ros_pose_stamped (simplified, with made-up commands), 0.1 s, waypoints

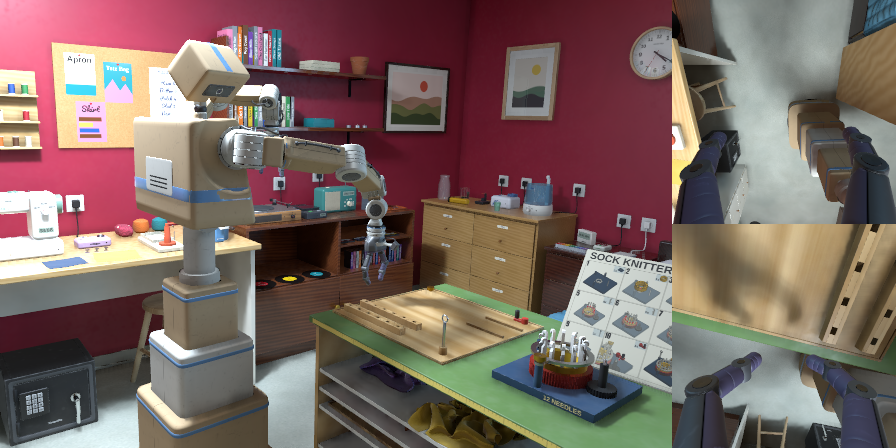R 479 -303 861, 1 0 -100, -99 -16 -1, 49, tips 0 -33 146, 0 33 146. L 454 280 1163, 0 0 -100, 0 -100 0, 126, tips 0 75 146, 0 -74 147. Base. Camera -757 -1571 1380, 63 75 -19, 77 -64 2
right_pose: {position: {x: 0.4794, y: -0.3032, z: 0.8612}, orientation: {x: -0.763, y: 0.647, z: -0.004, w: 0.002}}
right_gripper: {position: 0.0493}
right_thumb: {thumb_x: 0.0000, thumb_y: -0.0332, thumb_z: 0.1457}
right_index: {index_x: 0.0000, index_y: 0.0327, index_z: 0.1461}
left_pose: {position: {x: 0.4536, y: 0.2802, z: 1.1632}, orientation: {x: -1.000, y: 0.000, z: 0.001, w: 0.001}}
left_gripper: {position: 0.1261}
left_thumb: {thumb_x: 0.0000, thumb_y: 0.0746, thumb_z: 0.1460}
left_index: {index_x: 0.0000, index_y: -0.0741, index_z: 0.1465}
base: {forward: 0.0000, left: 0.0000, turn_left: 0.000}

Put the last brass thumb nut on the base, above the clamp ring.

right_pose: {position: {x: 0.4791, y: -0.3037, z: 0.8614}, orientation: {x: -0.761, y: 0.649, z: -0.003, w: 0.001}}
right_gripper: {position: 0.0495}
right_thumb: {thumb_x: 0.0000, thumb_y: -0.0331, thumb_z: 0.1457}
right_index: {index_x: 0.0000, index_y: 0.0333, index_z: 0.1460}
left_pose: {position: {x: 0.4544, y: 0.2805, z: 1.1628}, orientation: {x: -1.000, y: 0.000, z: 0.001, w: 0.001}}
base: {forward: 0.0431, left: 0.0085, turn_left: -0.025}
